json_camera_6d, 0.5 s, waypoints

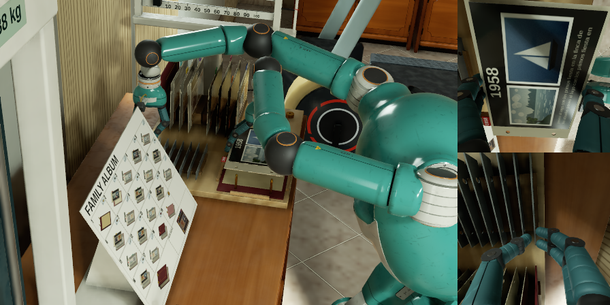R -213 -53 2025, -3 86 52, -98 -12 14, 6, tips 0 -12 145, 12 11 147, -12 11 147. L 80 -4 1945, -6 84 55, 98 14 -11, 126, tips 0 82 141, 12 -82 141, -12 -82 141. Base. Camera 1104, 5 -85 -53
{"right": {"position": [-0.213, -0.053, 2.025], "rotation": [-0.176, 0.503, -0.846, -0.984, -0.116, 0.136], "gripper": 0.006, "thumb": [0.000, -0.012, 0.145], "index": [0.012, 0.011, 0.147], "middle": [-0.012, 0.011, 0.147]}, "left": {"position": [0.080, -0.004, 1.945], "rotation": [0.169, -0.530, 0.831, 0.984, 0.142, -0.110], "gripper": 0.126, "thumb": [0.000, 0.082, 0.141], "index": [0.012, -0.082, 0.141], "middle": [-0.012, -0.082, 0.141]}, "base": [0.000, 0.000, 0.000]}

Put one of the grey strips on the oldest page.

{"right": {"position": [-0.214, -0.052, 2.026], "rotation": [-0.176, 0.507, -0.844, -0.984, -0.123, 0.131], "gripper": 0.006, "thumb": [0.000, -0.012, 0.145], "index": [0.012, 0.011, 0.147], "middle": [-0.012, 0.011, 0.147]}, "left": {"position": [0.079, 0.007, 1.951], "rotation": [0.160, -0.530, 0.833, 0.986, 0.129, -0.108], "gripper": 0.126, "thumb": [0.000, 0.068, 0.147], "index": [0.012, -0.070, 0.146], "middle": [-0.012, -0.070, 0.147]}, "base": [0.000, 0.000, 0.000]}
